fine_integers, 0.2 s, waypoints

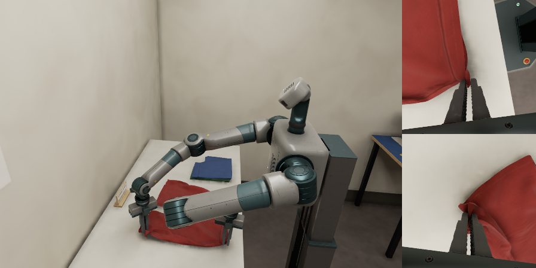R 711 41 847, 0 0 -100, -76 -65 0, 6. L 302 63 838, 5 0 -100, -99 11 -5, 10. Base. Camera 347 1053 1869, 8 -90 -42, -99 -10 3
71081,4060,84705,-28553,13074,-2,648,30205,6274,83772,-20664,23129,-556,958,0,0,0

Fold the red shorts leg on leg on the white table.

71433,3923,87276,-28778,12628,-66,148,30255,5812,85305,-19466,24446,-324,578,0,0,0
